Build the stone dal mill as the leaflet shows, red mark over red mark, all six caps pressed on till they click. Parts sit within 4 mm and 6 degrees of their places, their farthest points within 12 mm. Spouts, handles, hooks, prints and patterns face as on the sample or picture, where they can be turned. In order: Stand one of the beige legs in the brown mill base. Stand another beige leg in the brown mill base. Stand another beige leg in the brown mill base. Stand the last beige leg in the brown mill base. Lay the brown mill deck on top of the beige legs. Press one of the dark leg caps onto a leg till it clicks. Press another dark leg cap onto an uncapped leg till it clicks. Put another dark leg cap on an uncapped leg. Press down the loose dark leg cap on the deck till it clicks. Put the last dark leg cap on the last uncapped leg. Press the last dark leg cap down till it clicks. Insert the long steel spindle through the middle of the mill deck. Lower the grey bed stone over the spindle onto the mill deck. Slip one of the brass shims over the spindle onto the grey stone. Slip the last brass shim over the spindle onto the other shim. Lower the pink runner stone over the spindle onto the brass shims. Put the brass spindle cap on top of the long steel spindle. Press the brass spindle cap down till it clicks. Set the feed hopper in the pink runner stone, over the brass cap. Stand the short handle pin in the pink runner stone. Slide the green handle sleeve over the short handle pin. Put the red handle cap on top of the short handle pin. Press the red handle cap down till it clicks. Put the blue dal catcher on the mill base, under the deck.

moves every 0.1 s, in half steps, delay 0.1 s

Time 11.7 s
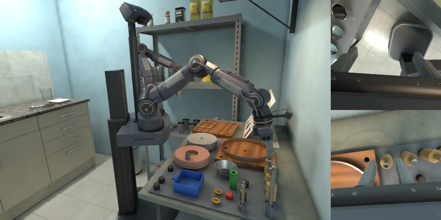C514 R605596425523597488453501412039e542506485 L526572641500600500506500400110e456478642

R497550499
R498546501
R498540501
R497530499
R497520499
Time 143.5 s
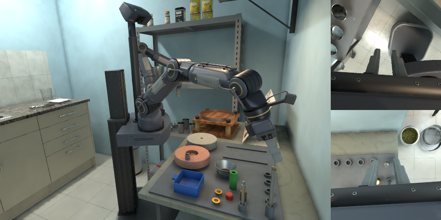C514 R579569373539591484461500408030e516508449 L526573641500600500505500400021e457477639

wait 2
R499504503
R499512503
R499526503e508504502
R498538501499500498500e508506502
R499546503
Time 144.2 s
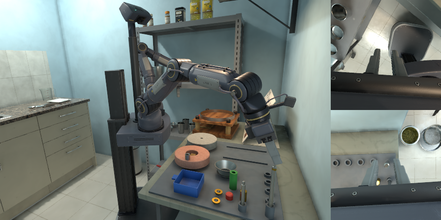C514 R579572373539591484462500408030e516508449 L526573641500600500505500400021e457476639

R498548501
R498540501
R497538502
R497526502
R497516499
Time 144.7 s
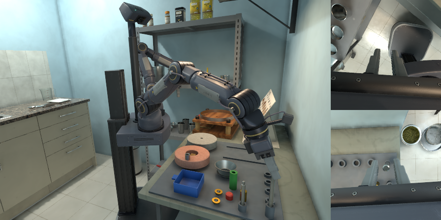C514 R579584373539591484461500408030e518511448 L526573641500600500505500400021e457477639

R498508501
hold
hold
R497496502500500500470
hold
hold
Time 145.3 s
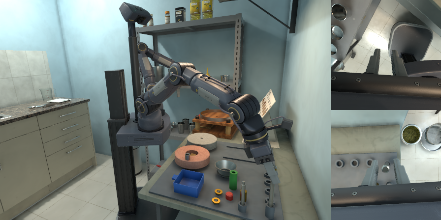C514 R579587373539590484461500408030e518512448 L526573641500600500505500400021e457477639

hold
hold
hold
hold
R498490501
R498478501
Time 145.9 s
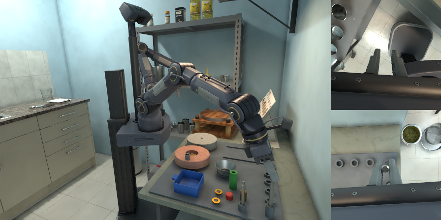C514 R579587373539591484461500408011e518512448 L526573641500600500505500400021e457477639

R498456501
R498434504
R498420515
R499420532500498500500
R501434561500496500500
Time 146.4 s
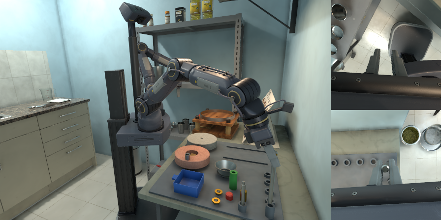C514 R579573375539590484461500408011e517507450 L526573641500600500505500400021e457477639

R503456590500494500500
R504474607500494500500
R504480614500494500500
R504482614500494500500
R503482612500494500500
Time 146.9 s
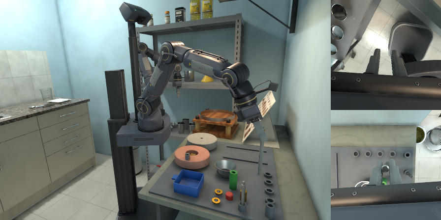C514 R581564399540590485466500406011e510490464 L526573641500600500505500400021e457477639

R503482612500494500500
R502482615502494499500
R503482612503494501500
R504482614501492502500
R504482611500492500500
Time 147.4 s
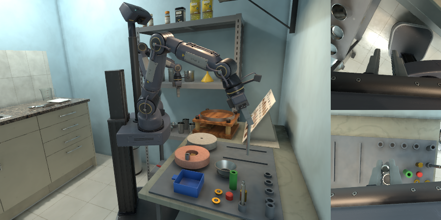C514 R582560428541591488471500404011e499478476 L526573641500600500505500400021e457477639

R503482609500494500500
R503480612502494499500
R504480614500494500500
R503482609500494500500
R503482612500494500500
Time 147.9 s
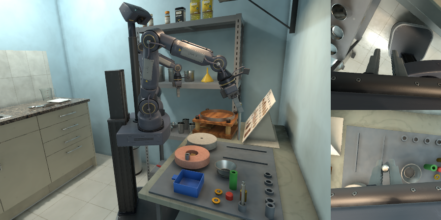C514 R583556456541590489476499403011e489474481 L526573641500600500505500400021e457477639

R504482614503494501500
R504484611502494499500
R504484614500492500500
R503486612500492500500
R503486609500494500500
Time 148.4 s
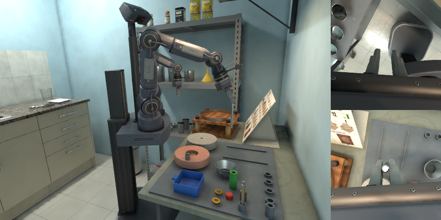C514 R585552485542590492482499402011e486473484 L526573641500600500505500400021e457477639

R503486612500494500500e517494530
R504486614502494499500
R504488611502494499500
R504490611500494500500
R504490611500494500500
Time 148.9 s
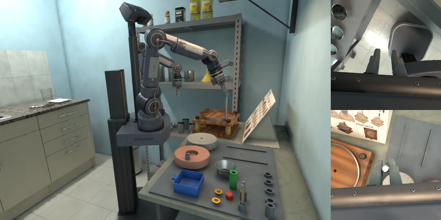C514 R586549514542590494487500401011e491471491 L526573641500600500505500400021e457476639

R503490612500494500500
R503492612502492499500
R503494612502492499500
R503496612502494499500
R503498612500494500500
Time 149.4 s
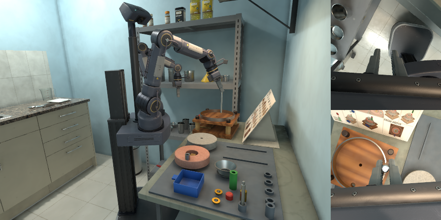C514 R588548543542591497493500400011e499472503 L526573641500600500505500400021e457476639

R503500609500494500500
R503508598500494500500
R502520577502494499500
R500534552
R499540532
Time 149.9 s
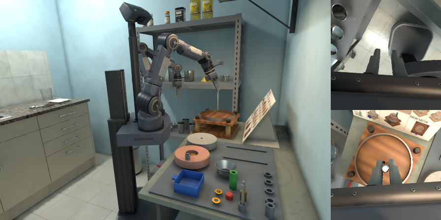C514 R589551568542591499498500400011e506475519 L526573642500600500505500400021e457476639

R499538513
R498530504
R498514497
R496506498
hold
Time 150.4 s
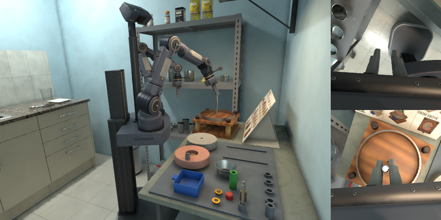C514 R589559571543590499498500400011e509477523 L526573642500600500505500400021e457476639

R496498498
hold
R500502496
R501510494
R498516494
R497514495
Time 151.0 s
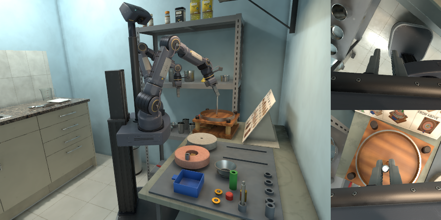C514 R589560571543590499498500400011e509477524 L526573642500600500505500400021e457476639

R498512497
R499512498
R499518498
R496526498
R496538498
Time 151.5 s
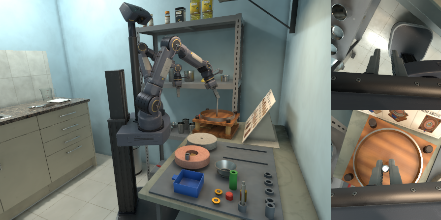C514 R589565571542591499498500400011e511478525 L526573642500600500505500400021e457476639

R496546498
R499550498
R497550499
R496542498
R496532498
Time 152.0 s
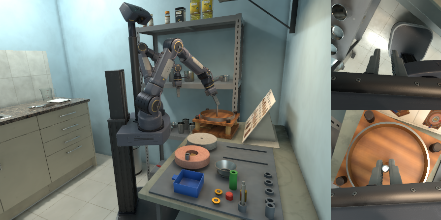C514 R590577571543590499498500400011e514480529 L526573642500600500505500400021e457476639

R499520498500500500500
R496516498
R499516498
R499516498
R498514497
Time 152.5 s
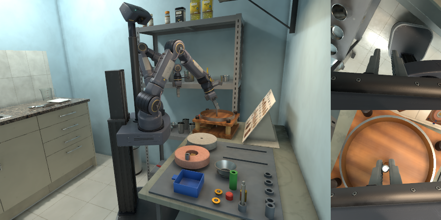C514 R589584571542591499498500400011e516482532 L526573642500600500505500400021e457476639

R496512498
R497508499
R497502499
hold
hold
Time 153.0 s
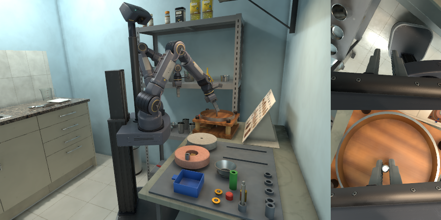C514 R589587571542591499498500400011e517483534 L526573642500600500505500400021e457476639

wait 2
R497498495
R498498494
hold
R498498497498500501500
hold
R498498497498500501512
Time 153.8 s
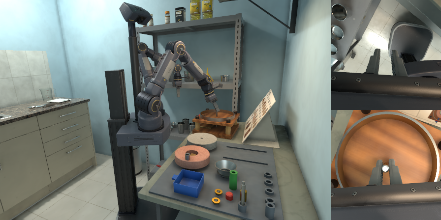C514 R590587570542591499498500400011e517483533 L526573642500600500505500400021e457476639

L499494491500504500500
L503490482500508500500
R497492495 L507492460500518500500
R496482498 L513498439500526500540
R497464499 L515504424500534500540
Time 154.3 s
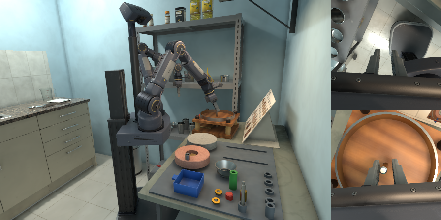C514 R589586570542591499498500400023e517483533 L527572636500600500497500400021e458477640

R497446499 L517506415500538500540
R496430493500498500500 L518506413500540500540
R491422487500494500500 L519504414500540500540
R482432469500486504500 L519502414499540498540
R470450450500478507540 L519500414499540498540
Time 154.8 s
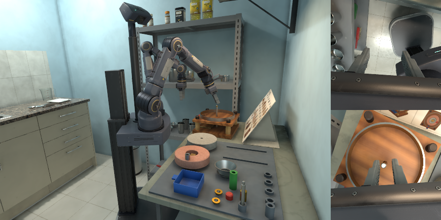C514 R588570569542591500501500400023e512479526 L533573615500600500463500407070e469475640

R462478434499472510540 L519500414499540498533
R459496429499468510540 L520500416500540500500
R457508425498466511540 L519502414500540500500
R456514424496466512540 L519502414500540500500
R453520423496466512540 L519502414497540499500
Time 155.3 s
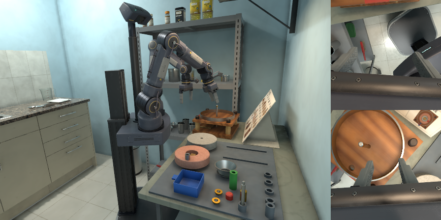C514 R579567552532594509528500404056e506474506 L538574594500600501433500426110e485473635

R455524422495466510540 L520502416497540499500
R456528424495466510532 L520506416499538498500
R457530425495466510500 L519508414500538500500
R456534424494466509500 L518510417500540500500
R454536425492466510500 L519510419500540500500
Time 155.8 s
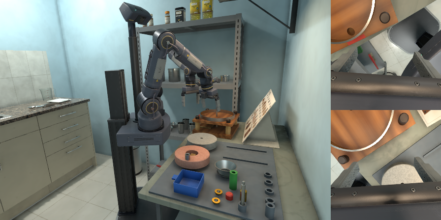C514 R568574532520597513555500417110e501474491 L544575572500600500411500454110e501473623

R454536425492466510500 L518514417499540498500
R457536425491466508500 L519518419499538498500
R457540421491466508500 L520522416497540499500
R459538424491466508500 L519524419500538500500
R459538424490466506500 L519528419500538500500
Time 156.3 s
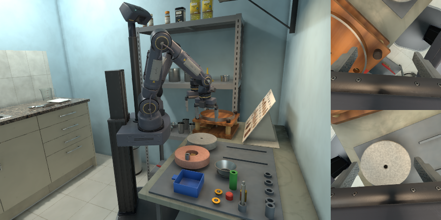C514 R557585512508599511578500437110e497475483 L549580550500600500401500488110e516477609

R459538424489466505500 L518534417499538498500
R458536423489466505500 L518542420497540499500
R459532424489468505500 L516548425499536498500
R464532435490472504500 L514554444499528498500
R470536446492476503500 L507558460499520498500
